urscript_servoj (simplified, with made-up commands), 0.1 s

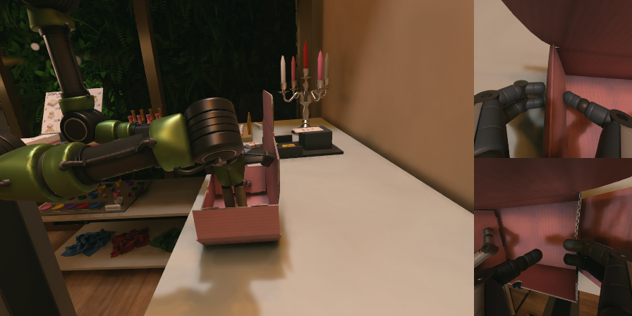R joints -3 11 89 57 -89 95, 554 -62 67, 11 30 -95, 4 -95 -30, 28, tips 0 -23 129, 12 22 131, -12 22 130. L joints -2 -5 96 52 -58 59, 581 127 33, 70 -5 -71, -3 -100 4, 23, tips 0 21 128, 12 -18 129, -12 -19 129. Torso joints 704. Base. Camera 579 -550 331, -5 95 -31, 100 2 -8
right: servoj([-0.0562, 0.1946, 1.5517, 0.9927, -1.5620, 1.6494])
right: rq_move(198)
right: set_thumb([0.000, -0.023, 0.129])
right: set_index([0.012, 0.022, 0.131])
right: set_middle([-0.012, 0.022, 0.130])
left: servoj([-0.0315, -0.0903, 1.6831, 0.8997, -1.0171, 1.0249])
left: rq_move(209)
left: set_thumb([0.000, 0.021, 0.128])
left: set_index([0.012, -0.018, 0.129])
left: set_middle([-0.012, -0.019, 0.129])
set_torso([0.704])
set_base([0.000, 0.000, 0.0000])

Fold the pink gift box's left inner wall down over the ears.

right: servoj([-0.0520, 0.1926, 1.5346, 1.0049, -1.5582, 1.6373])
right: rq_move(191)
right: set_index([0.012, 0.027, 0.134])
right: set_middle([-0.012, 0.024, 0.132])
left: servoj([-0.0653, -0.0997, 1.6943, 0.8190, -0.9507, 1.0813])
left: rq_move(245)
left: set_thumb([0.000, 0.014, 0.125])
left: set_index([0.012, -0.015, 0.128])
left: set_middle([-0.012, -0.015, 0.128])
set_base([0.000, 0.000, 0.0007])
